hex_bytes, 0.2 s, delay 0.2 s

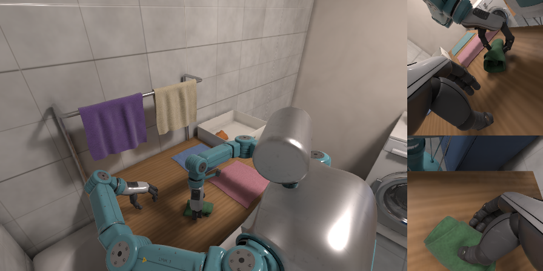R -24 715 584, 7 93 37, -17 38 -91, 40, tips 15 19 124, 21 74 125, 4 74 125. L -241 664 573, 17 98 10, -84 20 -50, 46, tips 15 -16 124, 21 -77 125, 4 -77 125. Base. Camera 762, -1 51 86, 100 1 0

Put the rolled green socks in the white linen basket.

8047C973B6D38087FF3887FF77680180088F80180088F80180080080080080080083C800800800800800800800800800800800800
